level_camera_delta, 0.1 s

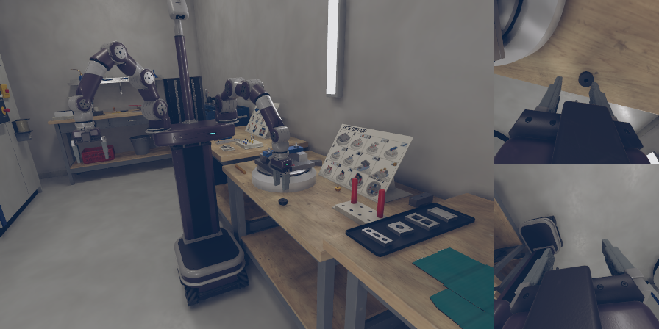R -669 282 1115, 0 100 0, -93 0 -37, 94. L 121 456 1117, 0 100 2, 47 2 -88, 54. Base. Camera 537, -2 30 95, 100 6 0

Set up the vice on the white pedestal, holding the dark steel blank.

R500500500 L504526476499485499500 B500500500
